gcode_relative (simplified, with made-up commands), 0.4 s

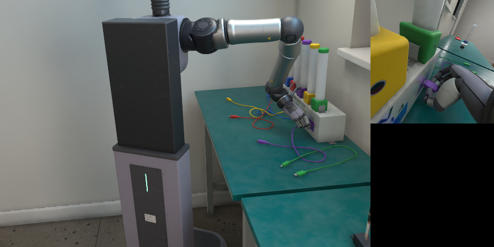R 236 -500 37, 22 -49 -85, -87 -49 5, 5, tips 13 27 90, 15 51 92, 6 37 53, -8 36 47. Base. Camera -1225 -650 653, 84 38 -38, 39 -92 -5

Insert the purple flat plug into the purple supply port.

G91 G1 X-2.4 Y3.4 Z-0.6 A0.0 B0.0 C0.0 S0.0
M100 (thumb) -4.2 -18.1 12.8
M100 (index) -5.0 17.3 16.0
